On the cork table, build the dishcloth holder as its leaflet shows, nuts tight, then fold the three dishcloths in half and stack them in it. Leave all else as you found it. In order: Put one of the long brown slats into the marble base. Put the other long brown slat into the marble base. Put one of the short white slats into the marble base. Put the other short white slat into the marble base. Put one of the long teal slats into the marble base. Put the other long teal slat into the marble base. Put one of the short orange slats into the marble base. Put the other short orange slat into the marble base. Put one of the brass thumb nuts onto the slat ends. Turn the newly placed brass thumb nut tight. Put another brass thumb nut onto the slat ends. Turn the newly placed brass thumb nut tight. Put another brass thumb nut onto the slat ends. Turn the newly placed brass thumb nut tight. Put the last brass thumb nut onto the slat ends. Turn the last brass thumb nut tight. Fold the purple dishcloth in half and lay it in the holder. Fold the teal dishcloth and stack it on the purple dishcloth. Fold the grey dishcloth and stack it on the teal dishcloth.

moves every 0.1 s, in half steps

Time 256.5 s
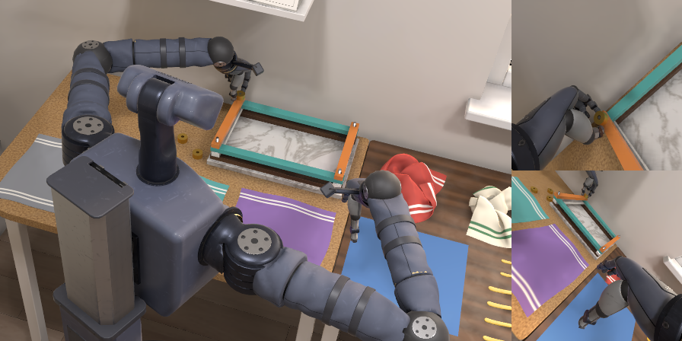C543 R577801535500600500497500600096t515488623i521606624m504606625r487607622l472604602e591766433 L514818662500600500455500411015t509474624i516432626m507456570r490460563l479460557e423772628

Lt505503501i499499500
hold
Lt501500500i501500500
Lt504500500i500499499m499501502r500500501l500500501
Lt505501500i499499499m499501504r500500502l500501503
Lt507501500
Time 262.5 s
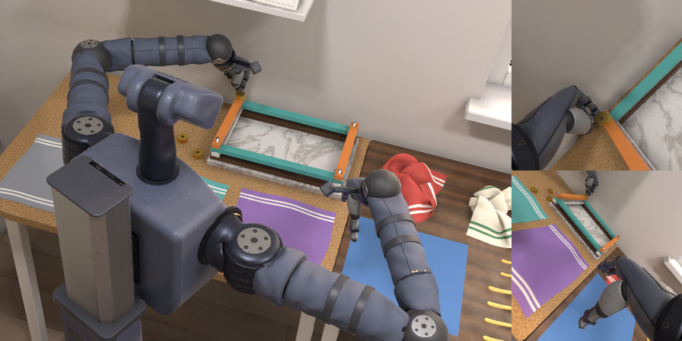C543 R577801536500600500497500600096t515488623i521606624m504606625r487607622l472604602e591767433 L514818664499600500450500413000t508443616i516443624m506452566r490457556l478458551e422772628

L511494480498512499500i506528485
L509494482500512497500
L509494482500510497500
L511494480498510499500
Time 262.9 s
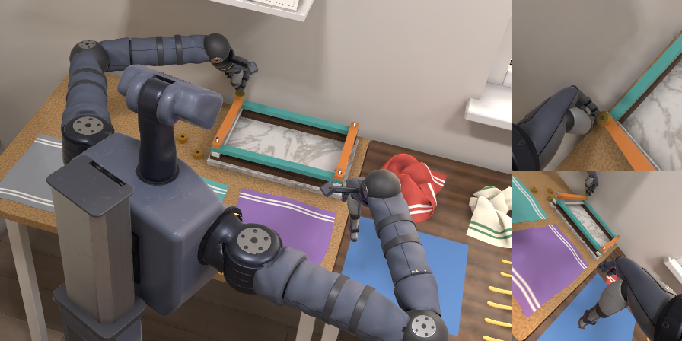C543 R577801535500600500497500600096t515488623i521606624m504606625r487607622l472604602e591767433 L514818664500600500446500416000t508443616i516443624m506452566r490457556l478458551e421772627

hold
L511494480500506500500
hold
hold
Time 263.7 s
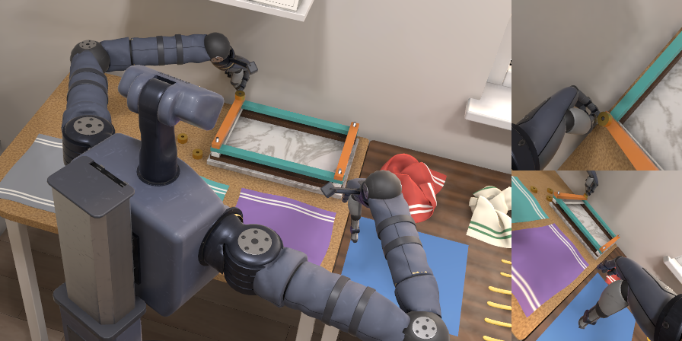C543 R577801535500600500497500600096t515488623i521606624m504606625r487607622l472604602e591767433 L514818664499600501445500417000t508443616i517446623m506452566r490457556l478458551e421772627

Li507525487
Lt508491494i506519491m500500498r500499498l500499498
Lt507499498i504512496m500500497
Lt505518506i501492504m500504508r500503510l501503509
Lt505516505i502495504m500505508r500503510l501503509
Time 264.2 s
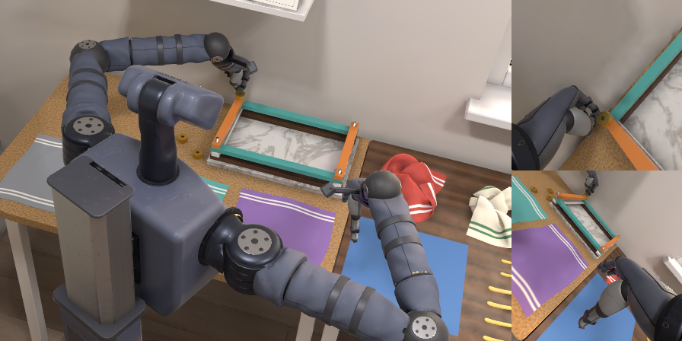C543 R577801535500600500497500600096t515488623i521606624m504606625r487607622l472604602e591767433 L513818664499600501445500417000t510446616i519444625m506453566r490457556l478458551e421772627

Lt503514504m500503505r500502507l501502506
Lt505498500i502516494m500500499r500500499l500499500
L503496490t507485494i505530484m500500497l500500497
L503490490t508480491i505532480m500500497r500500497l500500498
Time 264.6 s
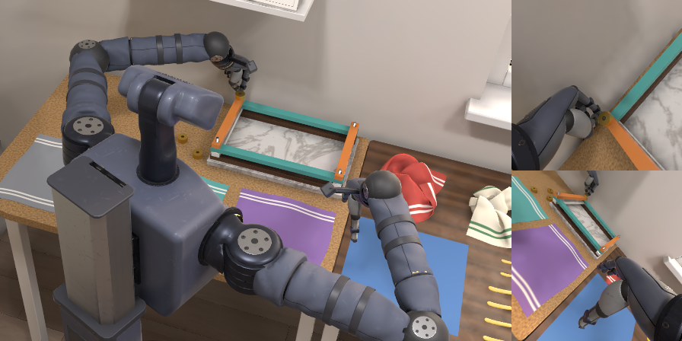C543 R577801535500600500497500600096t515488623i521606624m504606625r487607622l472604602e591767433 L513817664499600501445500417000t511447616i519444626m506456570r490459562l479460557e421772627

L503482490m500500497r500500497l501499498
L500474490t509483491i507529483m500500497l501499498
L500472484501494498500m500500497r500499497l501499498
L502478481501490498500t506513508i500495502m500502505r500500506l500501505
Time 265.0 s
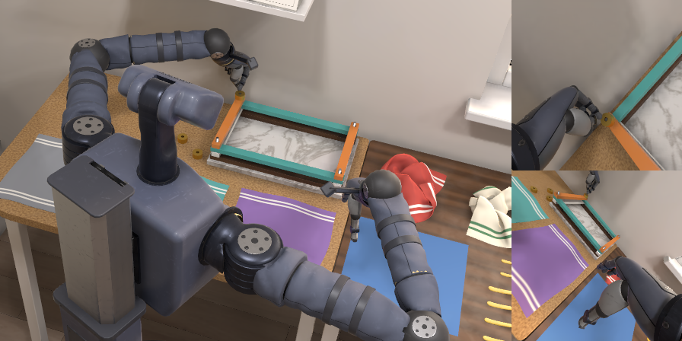C543 R577801535500600500497500600096t515488623i521606624m504606625r487607622l472604602e591767433 L514814663499600501446500416000t508445616i518456620m506455569r490459559l479459554e421771627

L500490490500492500500i498486505
Lt506511507i497484506
Lt508503502i500499500m500500502l500500501
Lt507510504i499491504m500500499r499500500
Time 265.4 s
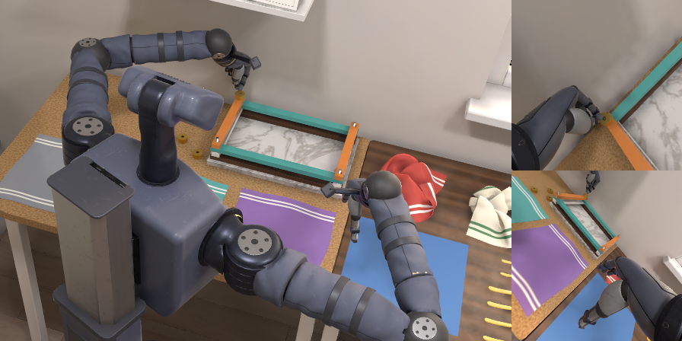C543 R577801535500600500497500600096t515488623i521606624m504606625r487607622l472604602e591767433 L514813662499600500449500414000t508449620i518452622m506457573r490459566l479461559e421771628

Lt506509504i499494504m500500501r500500501l500501500
Lt503508503i500494504
Lt505511504i500490504m500500503
Lt504520505i500481505m499498516
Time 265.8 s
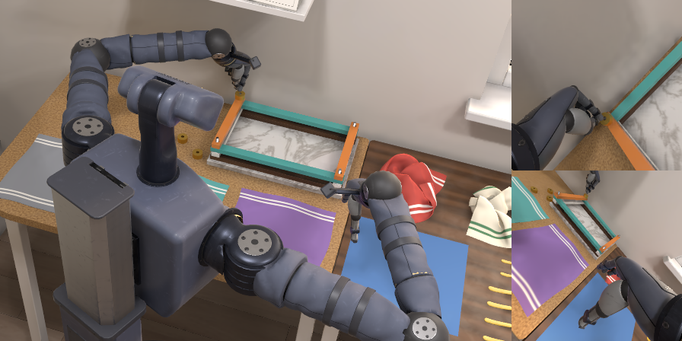C543 R577801535500600500497500600096t515488623i521606624m504606625r487607622l472604602e591767433 L514813662499600500449500414000t508452621i518451625m506457574r490459566l479461559e421770628

Lt502538505i502457503m499481539l500499500
Lt503543502i506453498m499457548
Lt503543497m501447534
Lm501459513
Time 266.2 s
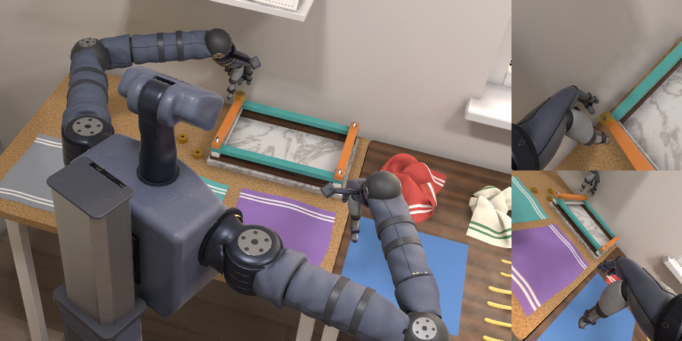C543 R577801535500600500497500600096t515488623i521606624m504606625r487607622l472604602e591767433 L514813662499600500449500414072t513498626i523402627m505420624r490459566l479461559e421770628

Li502492497m501480501
Lt500506499m501489500
Lt501502500i500498499m501488499
Lt501492502i500502500m500501500
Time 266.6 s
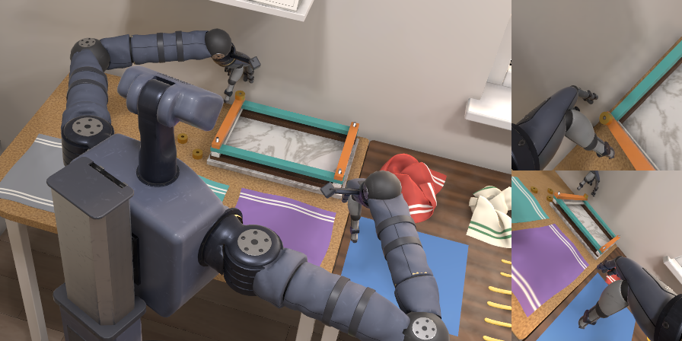C543 R577801535500600500497500600096t515488623i521606624m504606625r487607622l472604602e591767433 L514813662499600500449500414096t514513623i524398626m506399626r490459566l479461559e421771628

Lt501482502i500509500m500509499
Lt500484501i500508499
Lt500489500m500511500
Lt500490500i500507499m500512500
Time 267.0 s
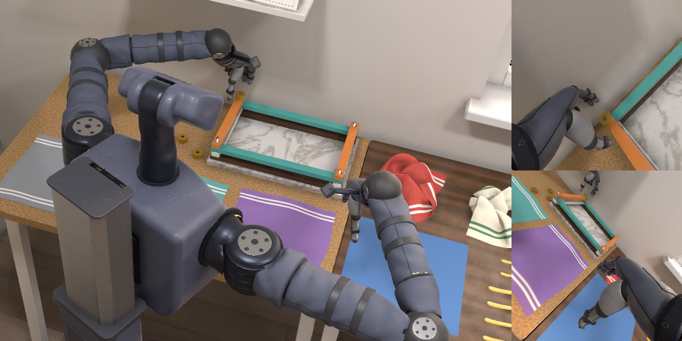C543 R577801535500600500497500600096t515488623i521606624m504606625r487607622l472604602e591767433 L514813662499600501449500414072t515496624i524408625m506408625r490459566l479461559e421770628

Lt500487500i500512500m500512500
Lt500488500i500513500m500512500
Lt500490500i500512500m500507500
Lt500498500i500505500m500505500
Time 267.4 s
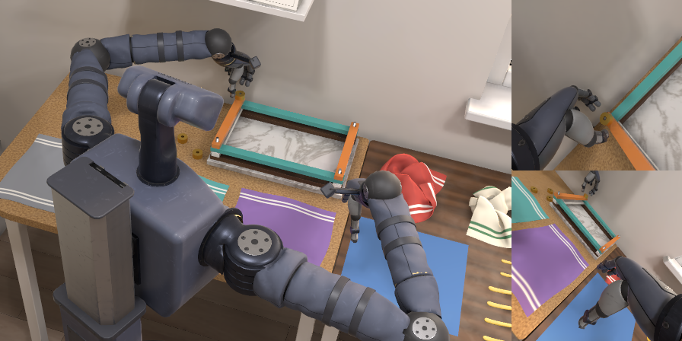C543 R577801535500600500497500600096t515488623i521606624m504606625r487607622l472604602e591767433 L514813662499600500449500414045t515483625i524421625m506423626r490459566l479461559e421770628

Lt500498500i500505500m500504500
Li500501500m500502499r500500499
Lt501487497i499507499m500507498r500500498l500500499
Lt500497500i500502500m500502500r500501500l501500500
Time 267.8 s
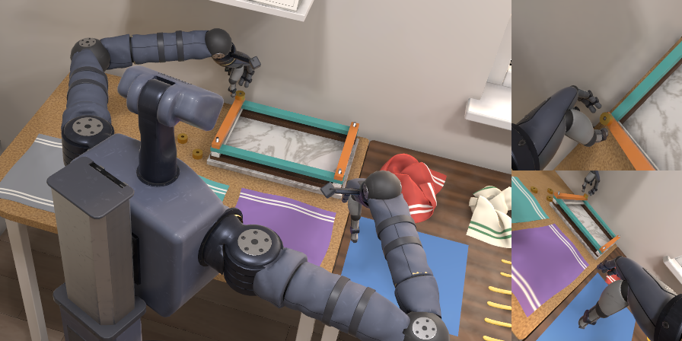C543 R577801535500600500497500600096t515488623i521606624m504606625r487607622l472604602e591767433 L514813662499600500449500414037t515479624i524426625m506427625r490459566l478461559e421770628

Lt501488498i499507499m500506499r500500498l500500499
Lt499505501i500499501m500497501r500500501l500500501
hold
Lm500496501
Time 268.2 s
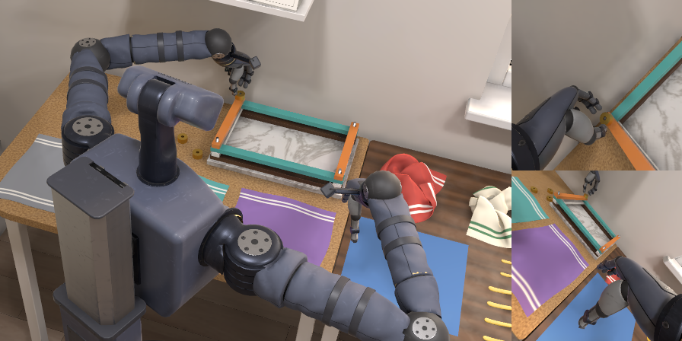C543 R577801535500600500497500600096t515488623i521606624m504606625r487607622l472604602e591767433 L514813662499600500449500414032t515476624i523429626m506428625r490460566l478461559e421770628

hold
hold
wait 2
L500500500500498500500
L501500498500494500500
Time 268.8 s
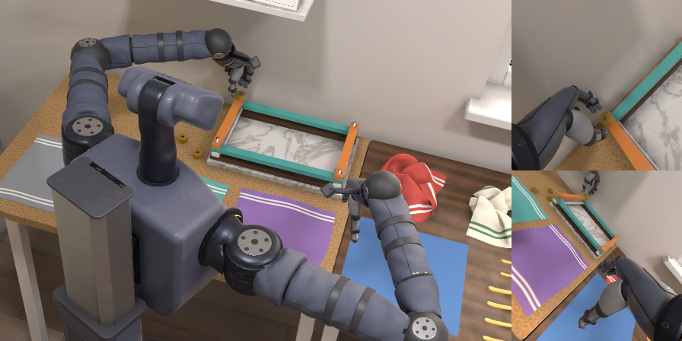C543 R577801535500600500497500600096t515488623i521606624m504606625r487607622l472604602e591767433 L514813662499600500450500414036t515479624i523428626m506427625r490460566l478461560e421770628

L501500498500490500500
L501500498500488500500
L501500498500484500500
L504500498500482500500
